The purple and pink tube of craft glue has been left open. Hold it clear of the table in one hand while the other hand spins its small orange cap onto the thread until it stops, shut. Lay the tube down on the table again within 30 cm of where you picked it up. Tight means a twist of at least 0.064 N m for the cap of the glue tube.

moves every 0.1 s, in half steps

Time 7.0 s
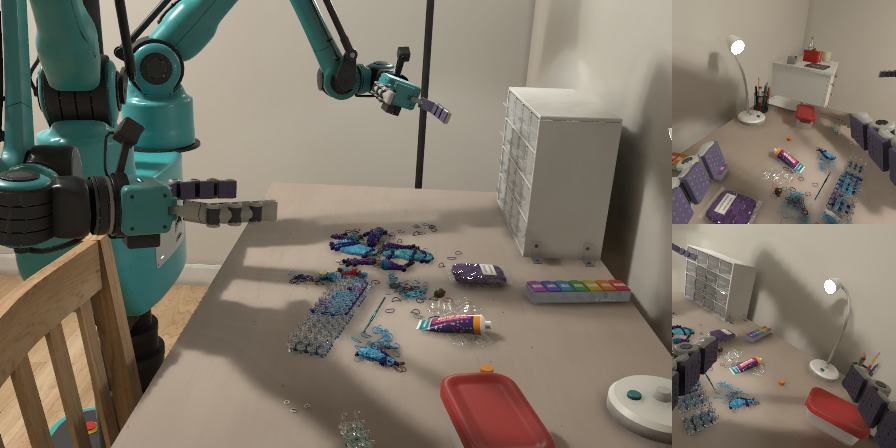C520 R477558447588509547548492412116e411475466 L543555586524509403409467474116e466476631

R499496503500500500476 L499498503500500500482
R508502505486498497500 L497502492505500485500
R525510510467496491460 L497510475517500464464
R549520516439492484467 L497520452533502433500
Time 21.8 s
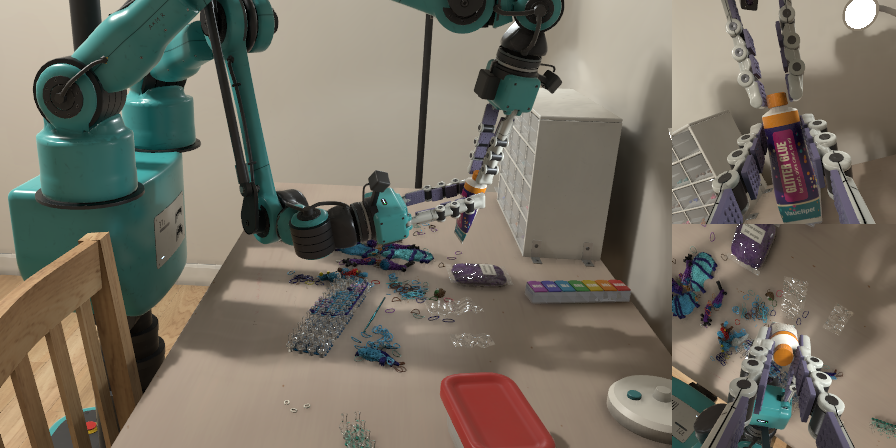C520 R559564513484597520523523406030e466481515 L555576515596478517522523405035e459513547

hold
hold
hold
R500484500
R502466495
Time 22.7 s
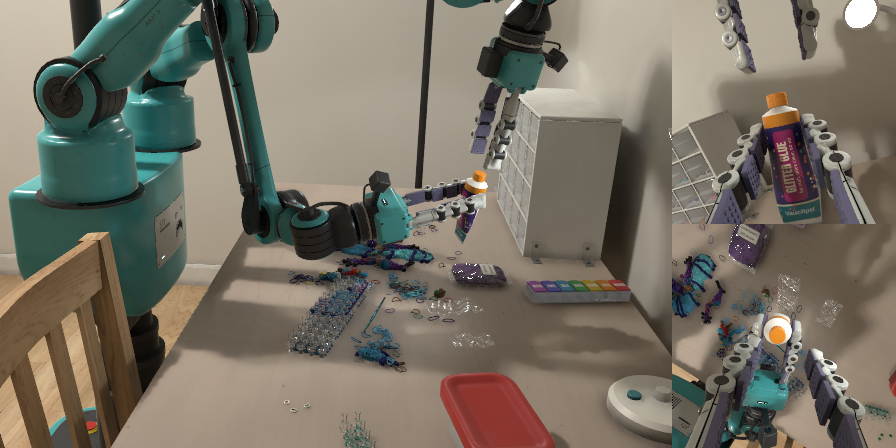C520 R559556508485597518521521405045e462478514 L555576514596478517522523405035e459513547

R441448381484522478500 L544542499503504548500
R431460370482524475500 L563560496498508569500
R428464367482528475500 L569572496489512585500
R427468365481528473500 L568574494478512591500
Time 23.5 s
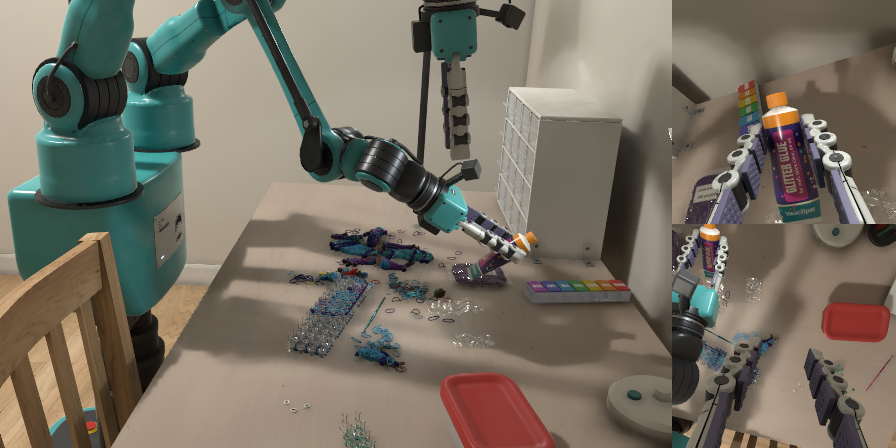C520 R540544468515599502496502400045e434459510 L575599513581558506498514401035e465498561

L557598494476504575500
L545602496483506559500
L531598497489506540500
L519590499494506525500
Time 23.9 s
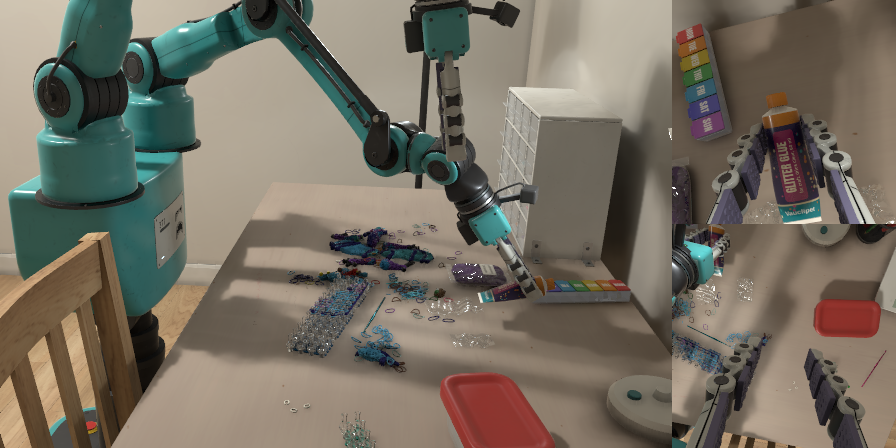C520 R538543466516599500495501400045e432459510 L583615512556583498493502400035e475510565

R497494503 L511570500497504514500
L504548500
L501528502499500503521
hold
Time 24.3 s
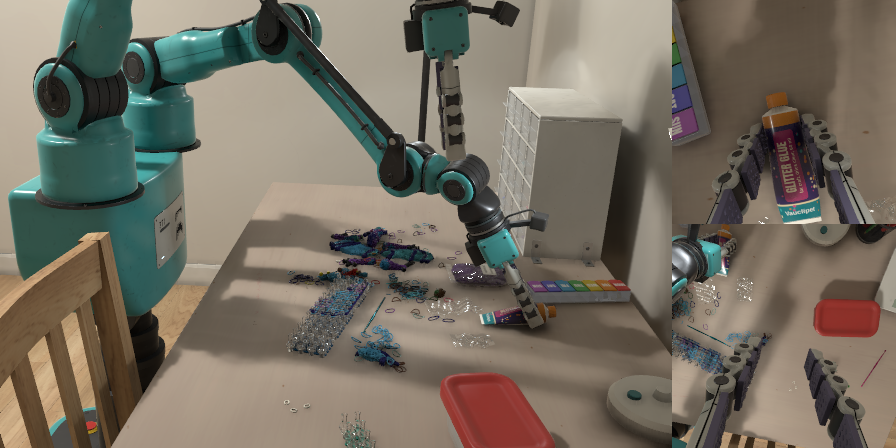C520 R538543466516599500495501400045e432459510 L585625511550586496492500400035e478519565

hold
hold
hold
hold
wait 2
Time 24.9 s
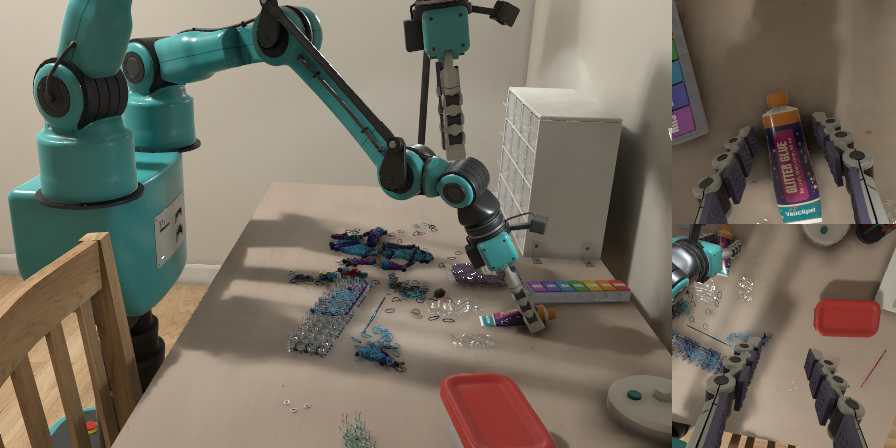C520 R538543466516599500495501400045e432459510 L585626512550586496492500400056e478519565

L492480503
L486464503
L477438502
L469416503
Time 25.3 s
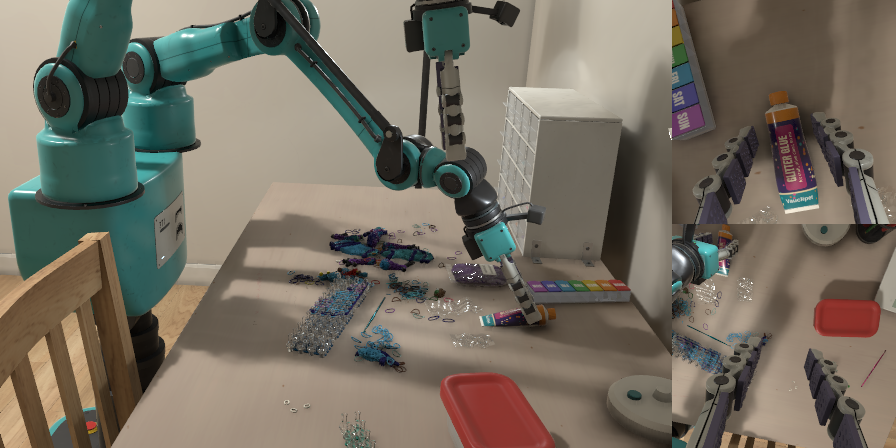C520 R538543466516599500495501400045e432459510 L583621512550586496492500400056e477515565

L465394504
L462380506
L463386505
L470402505
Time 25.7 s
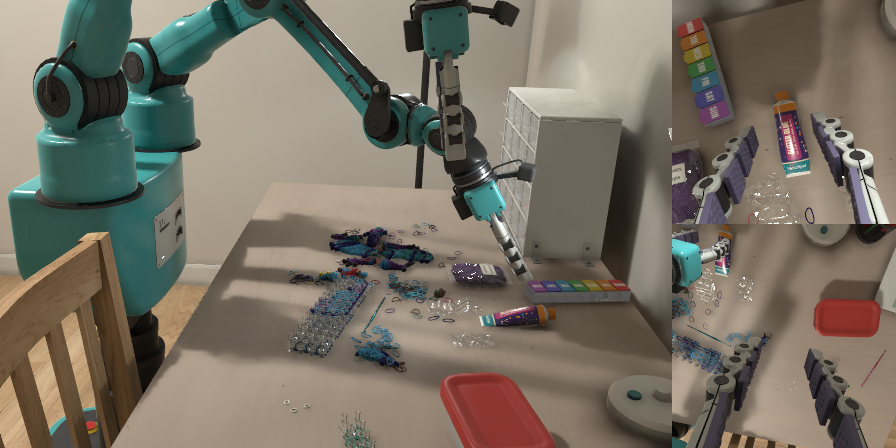C520 R538543466516599500495501400045e432459510 L577603512550586496492500400056e472500568

L480436503
L491464503
hold
hold
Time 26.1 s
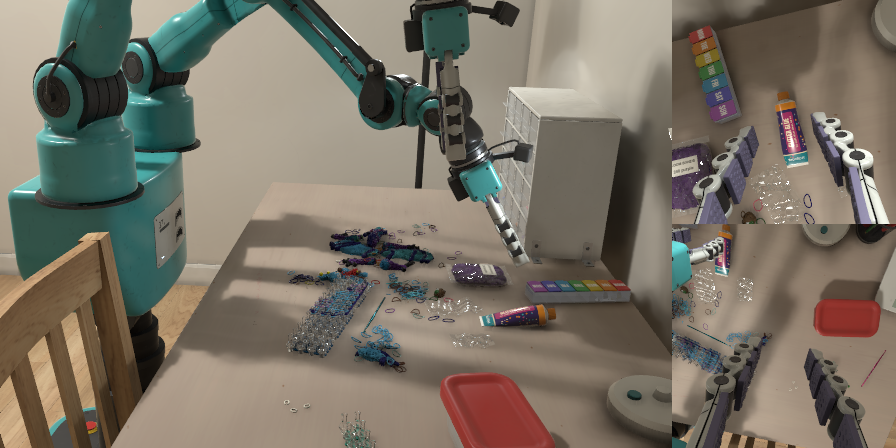C520 R538543466516599500495501400045e433459510 L575597512550586496492500400056e469494569

hold
hold
hold
hold
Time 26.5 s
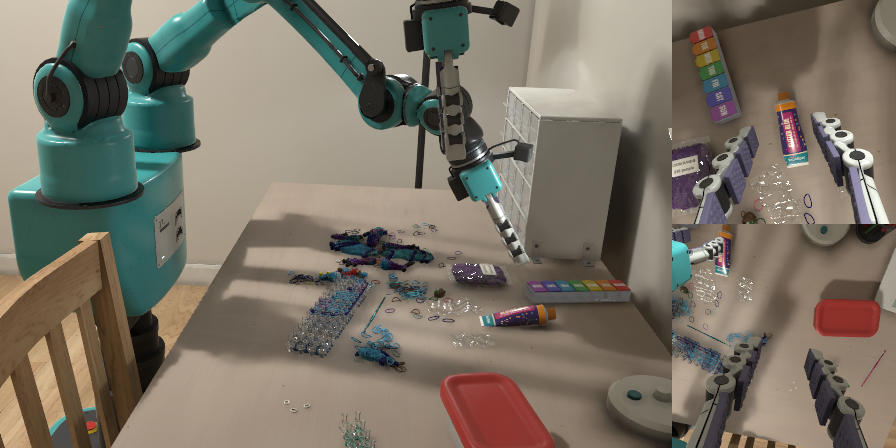C520 R538543466516599500495501400045e433459510 L575597512550586496492500400056e469494569

hold
hold
hold
hold
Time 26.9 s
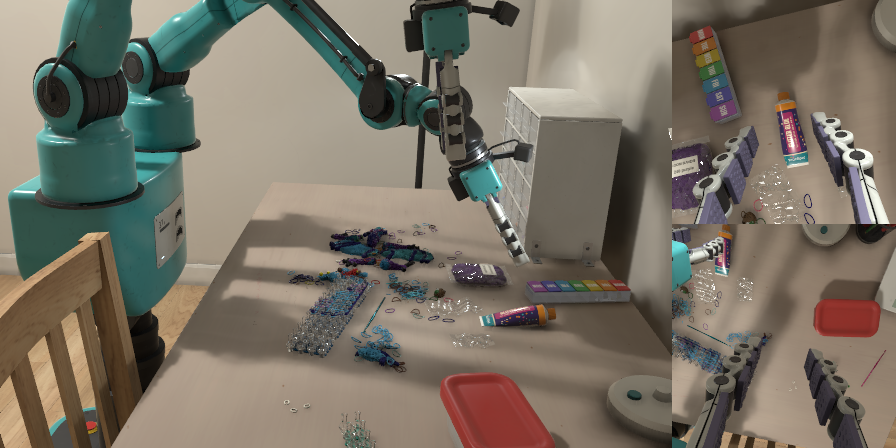C520 R538543466516599500495501400045e433459510 L575597512550586496492500400056e469494569

hold
hold
hold
hold
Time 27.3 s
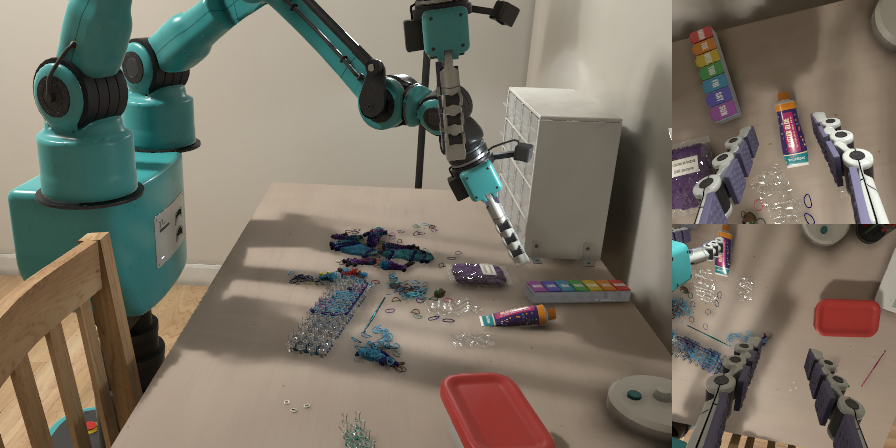C520 R538543466516599500495501400045e433459510 L575597512550586496492500400056e469494569

done
